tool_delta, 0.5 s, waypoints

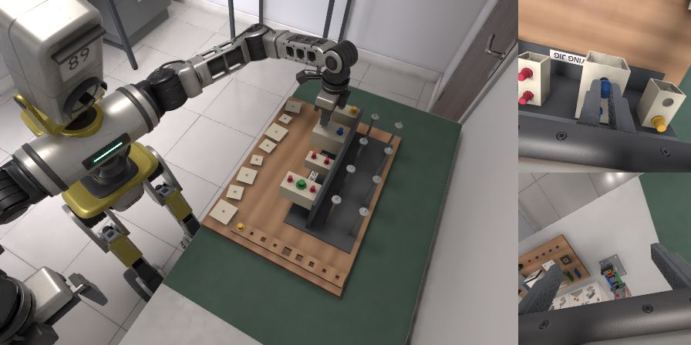R -278 506 66, 0 100 0, 67 0 74, 110. L 191 684 637, 0 100 0, 47 0 88, 11. Base. Camera 877, 0 83 55, 100 0 0

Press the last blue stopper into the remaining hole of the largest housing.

R500500500 L500499513500499501489 B500500500
